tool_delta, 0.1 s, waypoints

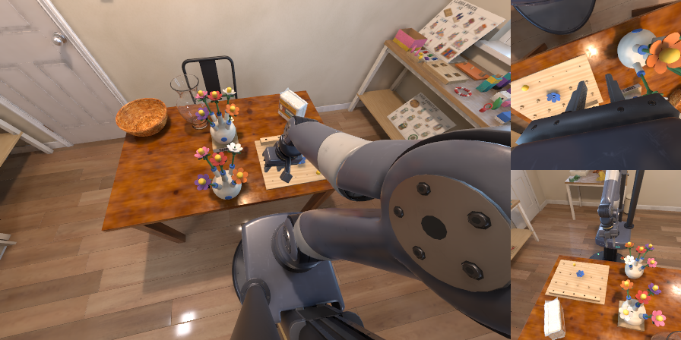R 63 523 313, -21 97 13, -96 -19 -20, 37. Base. Head -8 60. Camera 745, 0 86 51, 100 0 0

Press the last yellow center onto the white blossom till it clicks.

R492423531500499500500 B500500500 E496499
